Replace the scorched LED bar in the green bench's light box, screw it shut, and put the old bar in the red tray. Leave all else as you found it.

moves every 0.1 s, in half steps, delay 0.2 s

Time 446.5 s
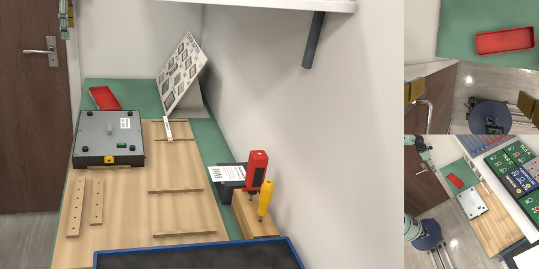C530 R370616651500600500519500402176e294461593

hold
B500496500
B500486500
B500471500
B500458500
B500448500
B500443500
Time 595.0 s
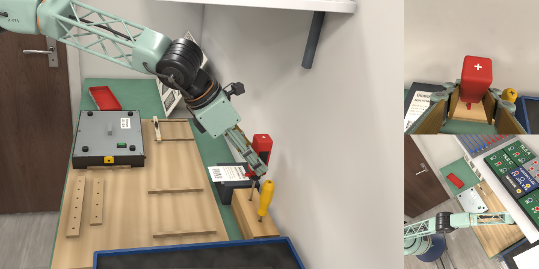C530 R549635455564576510517499401041e381554474

R497538501
R497514501
R498504499499500502500
hold
hold
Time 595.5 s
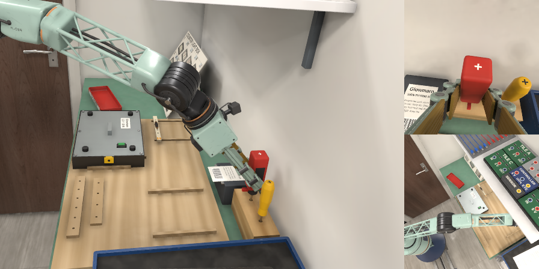C530 R549644455564576510517499401041e382556474

R500502500500500500516
hold
hold
hold
hold
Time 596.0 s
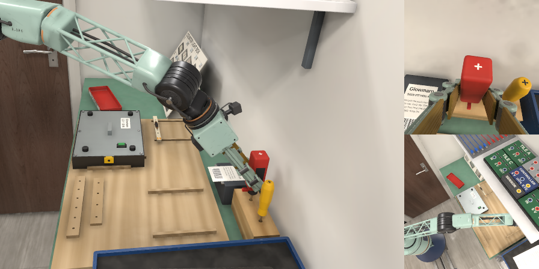C530 R549644455564576510517499401056e383557474

hold
R494498499
R460488493
R425476490499498502500
R406472508496490502500
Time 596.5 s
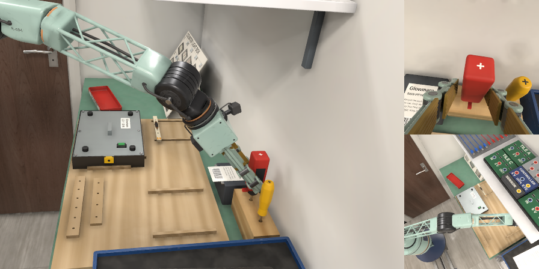C530 R547644455564576510517499401057e380553474

R411488539491478508500
R427506571488470514500
R442510586487466515500
R452518592486464517500
R454516593486462517500
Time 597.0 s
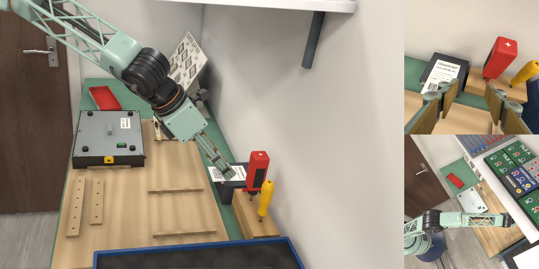C530 R526641466559579515535491407057e368534478

R453514595484462516500
R454516593485462514500
R454516593487462515500
R453516591487462515500
R454516593487462515500
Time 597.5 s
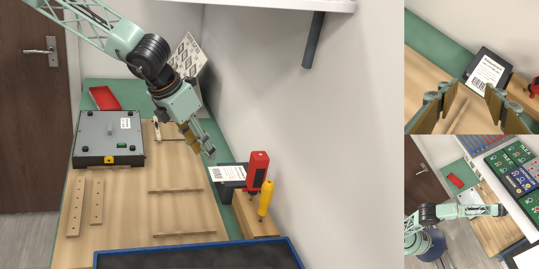C530 R513645489545587519564484425057e366530489

R453514595485462514500
R454516593485462514500
R452516592485462514500
R453518591485464514500
R452518592485464514500
